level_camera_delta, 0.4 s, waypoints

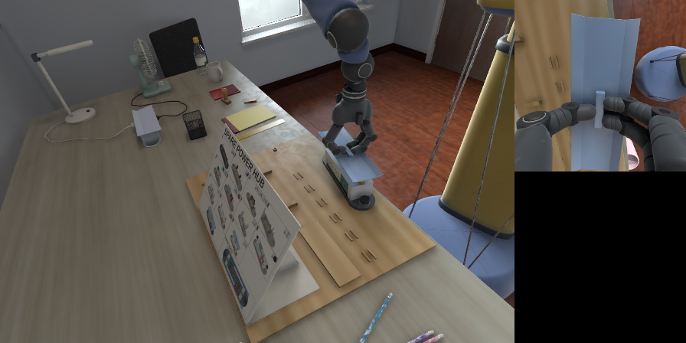R 198 579 727, -3 100 -1, 98 3 22, 8, tips 0 -17 158, 15 14 159, -15 13 160. Camera 707, -9 65 76, 99 13 0

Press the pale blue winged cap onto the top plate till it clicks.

R504509500500500499492t500508496i500494497m500494497
